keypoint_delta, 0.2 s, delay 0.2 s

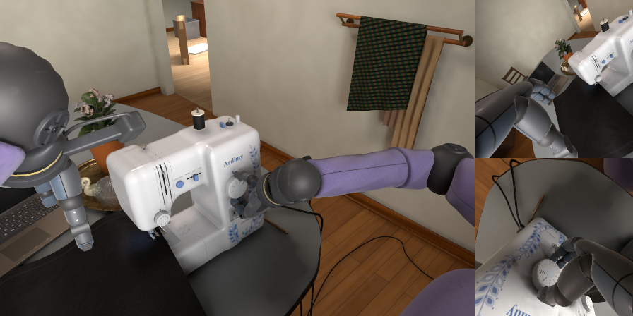R -13 459 590, -64 9 76, -4 99 -15, 47, tips 16 10 106, 26 73 107, 7 73 107. L -203 259 294, 0 100 0, 64 0 -77, 83, tips 17 11 104, 26 -92 107, 7 -92 107. Camera 643, -2 54 84, 100 3 0

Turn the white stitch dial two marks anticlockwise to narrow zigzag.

R501497501485519485518483516t506538488i500468490m500481496 L501500500499500500499500500
